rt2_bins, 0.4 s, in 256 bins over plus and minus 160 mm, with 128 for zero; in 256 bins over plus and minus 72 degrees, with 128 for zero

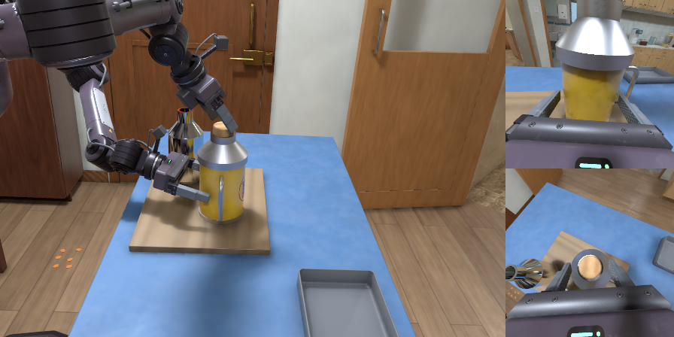R 570 -10 254, 52 22 -83, 39 -92 0, 70. L 549 1 89, 92 -34 -21, -34 -94 0, 110. Base. Camera 450 -925 613, 18 87 -46, 98 -18 5

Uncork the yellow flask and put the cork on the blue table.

0 130 129 119 128 128 128 93 147 121 124 128 128 128 0 128 128 128
